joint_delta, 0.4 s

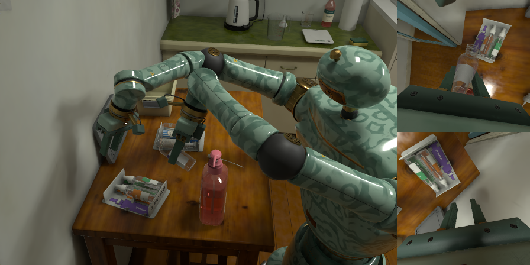R joints 128 25 -105 61 -111 91 -122, 736 -213 970, 37 -1 -93, 71 65 27, 31. L joints 133 -15 -95 64 -127 115 11, 565 -113 991, 41 15 -90, -40 -86 -33, 37. Torso joints 165. Base. Camera 688 598 1618, -20 -77 -60, -97 25 1

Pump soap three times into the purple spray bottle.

R500501500501500499500500 L500498500498500500500495 B506509504
